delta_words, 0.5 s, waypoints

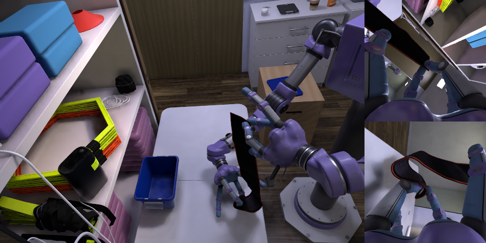R 104 1027 516, 31 14 -94, -58 -76 -30, 1, tips 0 -14 179, 130 0 170, 1 6 180, -130 0 169. L 126 548 520, -54 17 83, -84 0 -54, 0, tips 0 10 180, 115 0 177, 0 -9 180, -115 0 177. Camera 1140, -10 69 71, 99 15 0

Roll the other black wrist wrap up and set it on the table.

R left 7 down 3 away 6 tipaway 0 open 32t500488500i516500488m498521499r484500488 L left 1 down 27 tipaway 0t500489494i500500500m500514492r499500500
